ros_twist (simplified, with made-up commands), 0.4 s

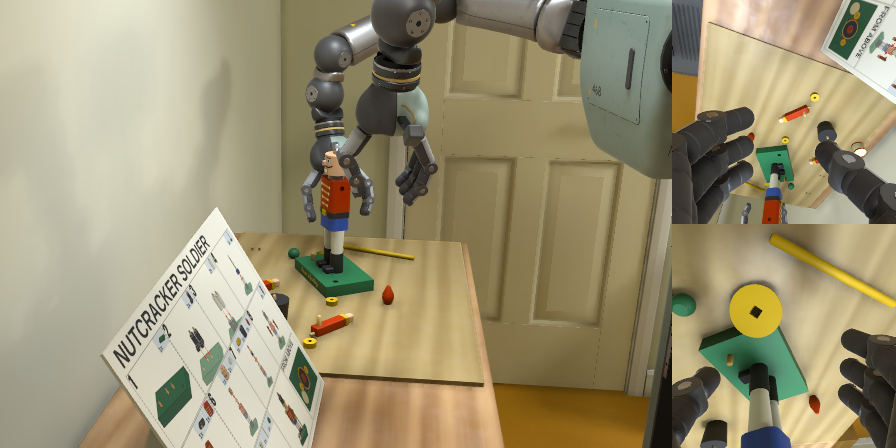R 529 -299 113, -12 32 -94, -99 -6 10, 89, tips 0 -58 145, 23 50 147, 0 50 146, -23 49 146. L 516 178 302, 3 -24 -97, 100 9 1, 45, tips 0 33 145, 23 -30 146, 0 -30 146, -23 -30 146. Base. Camera 668 1179 590, -8 -94 -32, -100 8 2

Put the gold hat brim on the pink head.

right_twist: {linear: {x: 0.048, y: -0.040, z: -0.111}, angular: {x: 0.29, y: 0.02, z: 0.19}}
right_gripper: {position: 0.069}
right_thumb: {thumb_x: 0.000, thumb_y: 0.026, thumb_z: 0.001}
right_index: {index_x: 0.000, index_y: -0.008, index_z: 0.000}
right_middle: {middle_x: 0.000, middle_y: -0.008, middle_z: 0.000}
right_ring: {ring_x: 0.000, ring_y: -0.006, ring_z: -0.001}
left_twist: {linear: {x: 0.000, y: -0.001, z: 0.000}, angular: {x: 0.00, y: 0.00, z: 0.00}}
left_gripper: {position: 0.045}
left_thumb: {thumb_x: 0.000, thumb_y: 0.000, thumb_z: 0.000}
left_index: {index_x: 0.000, index_y: 0.000, index_z: 0.000}
left_middle: {middle_x: 0.000, middle_y: 0.000, middle_z: 0.000}
left_ring: {ring_x: 0.000, ring_y: 0.000, ring_z: 0.000}
cmd_vel: {linear: {x: 0.000, y: 0.000}, angular: {z: 0.000}}
